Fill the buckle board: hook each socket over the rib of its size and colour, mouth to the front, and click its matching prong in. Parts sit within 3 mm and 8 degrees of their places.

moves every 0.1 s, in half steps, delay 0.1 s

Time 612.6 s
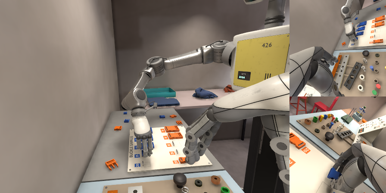C514 R502592384502600501513501401024t515528634i525568635m506568636r488547560e521509483 L537539295500600500574500433104t509510633i525388635m506387635r489387631e641484265

R498510491t500512497m500493497
R502504501499502502500t499512497
Rt499512497
Rt499512497m500494498
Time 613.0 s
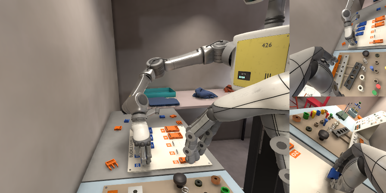C514 R501595380501600500507500400024t515528634i525568635m507567635r488547560e521510479 L537539296500600500574500433104t509510633i525388635m506387635r489387631e641484265

Rt499512497
R501498502t499512497
R501498504t499512497
Rt499512497
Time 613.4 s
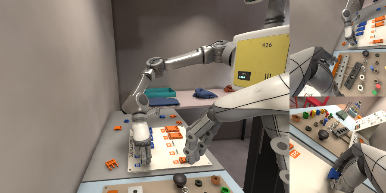C514 R501595380500600500507500400024t515528634i525568635m507567635r488547560e521510479 L537539295500600500575500433104t509510633i525388635m506387635r489387631e641484265

Rt499512497
Rt499512497
Rt499512497
Rt499512497
R503498503499498502500t499512497
R504502501499498504500t499512497i500495499
R504506501499498504500t499512497
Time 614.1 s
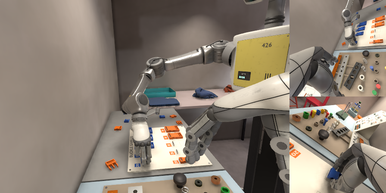C514 R501595380500600500508500400024t515528634i525568635m507568635r488547560e521510479 L537539295500600500574500433104t509510633i525388635m506387635r489387631e641484265

R503508503t499512497
R501510502t499512497
R501514502t499512497
R501512502t499512497
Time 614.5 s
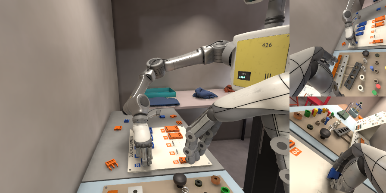C514 R501597380498600500509500400024t515528634i526568635m507568636r488547560e521511479 L537539295500600500574500433104t509510633i525388635m506387635r489387631e641484265

Rt499512497
Rt499512497
Rt499512497
Rt499512497
Rt500506499i499497499m500497499
R501496502t500499500i500499500m500499500
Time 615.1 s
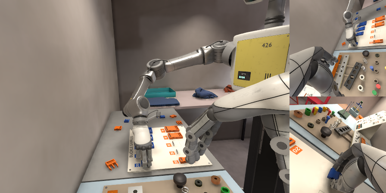C514 R501599380498600500509500400024t515528634i526568635m507568636r488547560e521513479 L537539295500600500574500433104t509510633i525388635m506387635r489387631e641484265

Ri500501500m500501500
R501496502
Rt500500499i500502500m500501500
Rt500499500m500501500
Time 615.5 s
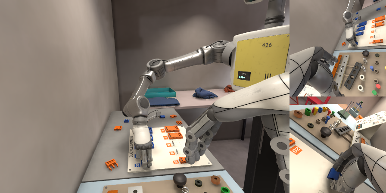C514 R501599380498600500509500400027t515526634i526569636m507569636r488547560e521513479 L537539295500600500575500433104t509510633i525388635m506387635r489387631e641484265

R501496502t499495500i500505500m500505500
R501492502t499493500i500510500m500510499r500498505
R501486502t499491500i500512500m500512500r500499505
R501482502i500509500m500510500r501499506
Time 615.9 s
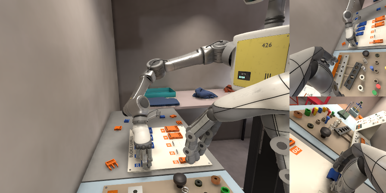C514 R501598380498600500509500400037t514522634i526575636m507575636r488546561e521512479 L537539295500600500574500433104t509510633i525388635m506387635r489387631e641484265

R501474504t500497500r501499506
R502462509t500501500
R495456526500506500500t500501500r500499503
R489456551500514500500r500499502
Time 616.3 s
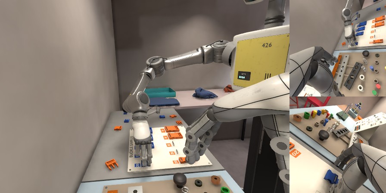C514 R501593380498600500509500400051t513517634i526584636m507584636r489544569e520508480 L537539295500600500574500433104t509510633i525388635m506387635r489387631e641484265

R480464582500524500500
R473474609500530500500
R469486624499534498500
R467494630501536498500
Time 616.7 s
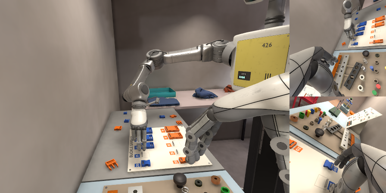C514 R497585396497600500492500400051t513517634i526584636m507585636r489543571e521497495 L537539295500600500574500433104t509510633i525388635m506387635r489387631e641484265

R466498629501536498500
R466498629500536500500
R467500630500536500500
R467500630500536500500
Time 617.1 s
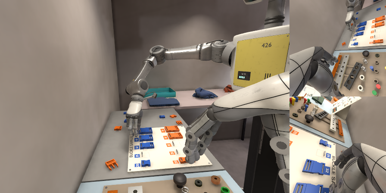C514 R489585424498600500466500406051t513517634i526584636m507585636r489543571e529490515 L537539296500600500575500433104t509510633i525388635m506387635r489387631e641484265

R468500628501536498500
R467498630501536498500
R466498629502536501500
R467500630502536501500
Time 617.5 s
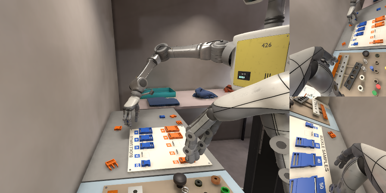C514 R482585452499600500442500419051t513517634i526584636m507585636r489543571e538486530 L537539296500600500575500433104t509510633i525388635m506387635r489387631e641484265

R466498628500536500500
R466498628500538500500
R466498629500536500500
R468500628500536500500
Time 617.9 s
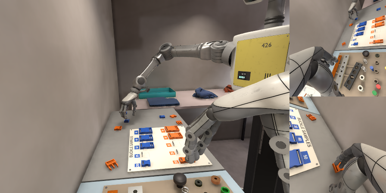C514 R475585480500600500422500438051t513517634i526584636m507585636r489543571e548484541 L537539296500600500575500433104t509510633i525388635m506387635r489387631e641484265

R468502628500536500500
R468502628502536501500
R468508628502536501500
R466518628501538502500
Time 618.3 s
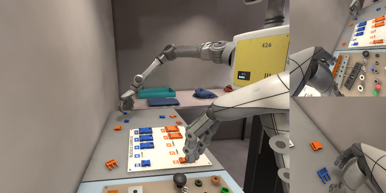C514 R468585508501600500408501461051t513517634i526584636m507585636r489543571e555486547 L537539296500600500575500433104t509510633i525388635m506387635r489387631e641484265

R468530620499536502500
R472536604499530502500
R481534580502522501500
R490526545502514501500
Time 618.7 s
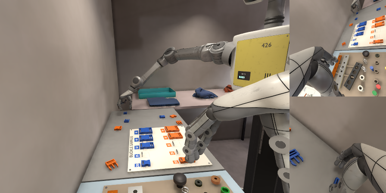C514 R461591534501600499401500486051t513517634i526584636m507585636r489543571e557493549 L537539296500600500575500433104t509510633i525388635m506387635r489387631e641484265

R497514518
hold
hold
R501498498
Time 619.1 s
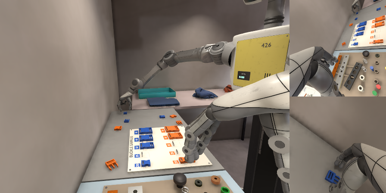C514 R459595540501600499400501492051t513517634i526584636m507585636r489543571e556497549 L537539296500600500574500433104t509510633i525388635m506387635r489387631e641484265

hold
hold
hold
hold
R503496495
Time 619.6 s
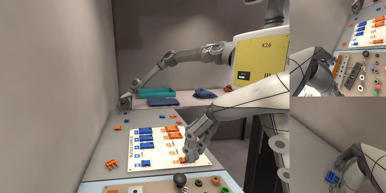C514 R459595540501600500400500492051t513517634i526584636m507585636r489543571e556497548 L537539296500600500574500433104t509510633i525388635m506387635r489387631e641484265

hold
hold
hold
R502508501t500503500i500496500m500496500
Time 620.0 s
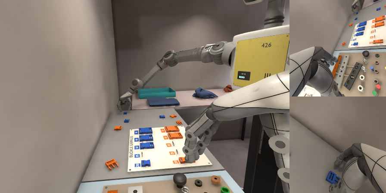C514 R459595540500600500400500492051t513517634i526584636m507585636r489543571e556497548 L537539296500600500574500433104t509510633i525388635m506387635r489387631e641484265

R502520501t501505500i500494500m500494500
R502522499501500502500i500494500m500494500
R501518498t501504500i500494500m500494500
R502514499t501504500i500494500m500494500
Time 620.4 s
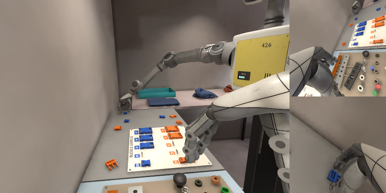C514 R459598540500600500400500492041t514521634i526578636m507579636r489543571e556500548 L537539296500600500574500433104t509510633i525388635m506387635r489387631e641484265

R502508499i500494500m500494500
R502502499t501504501i500494500m500494500
Ri500494500m500494500
Rt501505500i500494500m500494500
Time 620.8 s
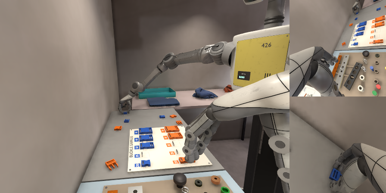C514 R459601540500600500400500492030t514525634i526571636m507571636r489543571e556502548 L537539296500600500574500433104t509510633i525388635m506387635r489387631e641484265

R502498501t500502500i500494500m500494500
Rt501508498i499497499m499497498
Rt502519495i498494497m499494496r500500497
R502488499t503529491i498490496m499490495
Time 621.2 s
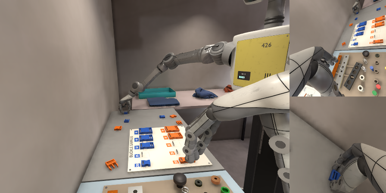C514 R459601540499600500400499492025t514526635i526566636m507567636r489543571e556502548 L537539296500600500575500433104t509510633i525388635m506387635r489387631e641484265

R502474499t503528491i498487495m499488495r500500497
R503456497t502527491i498486495r500500497
R507444488500498500500t502526491m500487494r500500497
R516442463500490500500t502526492m500487495r500500497
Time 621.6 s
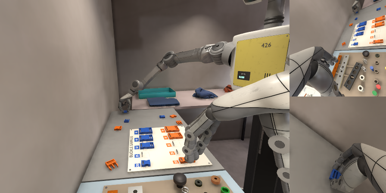C514 R459596540499600500400499492022t515529634i526567635m506568635r489544567e556498548 L537539296500600500574500433104t509510633i525388635m506387635r489387631e641484265

R526446434500482500500t502526492r500501497
R535460406501472498500t502526492r500501497
R544474383501466498500t502527491r500501497
R549488372499464498500t502527491e492484492
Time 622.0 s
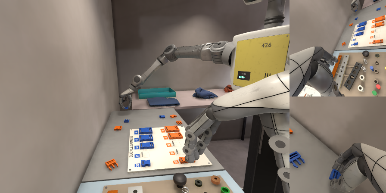C514 R464586527499600501402499479022t515529634i526567635m507567635r489544563e557486549 L537539296500600500575500433104t509510633i525388635m506387635r489387631e641484265

R549494370498464499500t502527491r500501498e487494488
R550498368498462499500t502527491
R550498368499462498500t502527491r499502499
R550498368499462498500t502527491
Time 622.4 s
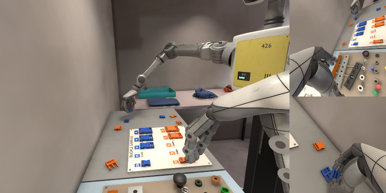C514 R473585500499600500411499454022t515529634i526567635m507568636r489546560e555482547 L537539296500600500574500433104t509510633i525388635m506387635r489387631e641484265

R550498368501464498500t502526491
R552498367500464500500t502526491
R550496368498462499500t502526491
R551498371499462498500t502526491m499487494
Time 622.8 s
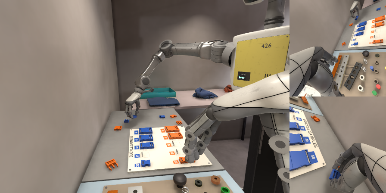C514 R483585472499600500426500432022t515529634i526567635m507568636r488547560e546479538 L537539296500600500575500433104t509510633i525388635m506387635r489387631e641484265

R551498371501464498500t502526492
R551498371500464500500t501526492
R551498371498464499500t501526492e453522434
R550498373498464499500t501527492e456532430
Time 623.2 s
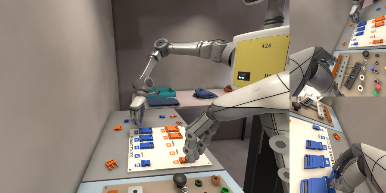C514 R493585444499600500448500415022t515529634i526567635m507567635r488547560e535479525 L537539296500600500574500433104t509510633i525388635m506387635r489387631e641484265

R548498374500464500500t501527492
R550500373500464500500t501527492
R549502372498464499500t501527492
R550514375498464499500t501527492
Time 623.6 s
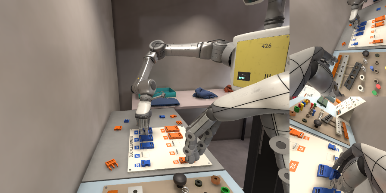C514 R503585416500600501473500404022t515529634i526567635m507567635r488547560e526483507 L537539296500600500574500433104t509510633i525388635m506387635r489387631e641484265

R549526378498464499500t501527491
R544532390500468500500t501527491
R537534408500474500500t501527491
R524528440498484501500t501527491
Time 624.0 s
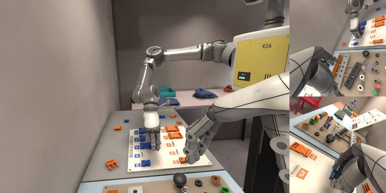C514 R513590390500600501499501400022t515529634i526567635m507567635r488547560e520495488 L537539295500600500574500433104t509510633i525388635m506387635r489387631e641484265

R514520471498492501500t501527491
R506508493t501527491
Rt501527492
R501498502498500499500t501527492
